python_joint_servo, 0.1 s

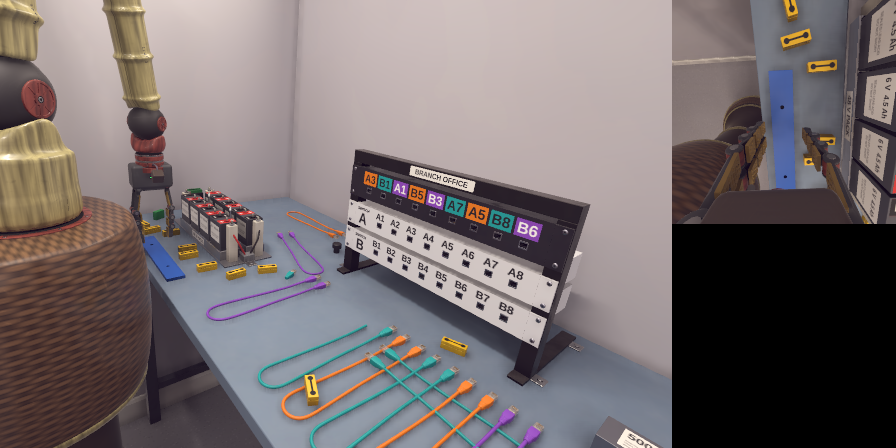R joints -33 5 44 119 1 12 -47, 321 193 56, 0 0 -100, 98 -19 0, 58. Torso joints 316. Base. Camera -89 -748 440, 73 60 -33, 65 -75 9
arm.servo_j([-0.582, 0.094, 0.768, 2.069, 0.017, 0.209, -0.817])
arm.gripper.move(0.058)
torso.move(0.316)
base.move(0.000, 0.000, 0.000)

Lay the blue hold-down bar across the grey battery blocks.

arm.servo_j([-0.582, 0.102, 0.775, 2.065, 0.019, 0.198, -0.820])
